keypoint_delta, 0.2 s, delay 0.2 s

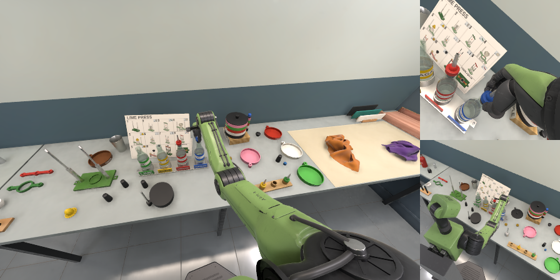R -68 547 595, 0 100 0, -34 0 94, 24, tips 14 25 124, 25 63 126, 6 64 125, -10 44 56. Base. Camera 783, 0 69 73, 100 0 0

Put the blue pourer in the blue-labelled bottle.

R501516500494501514504501486t506534487i495480492m499485493r500500500 B500500500
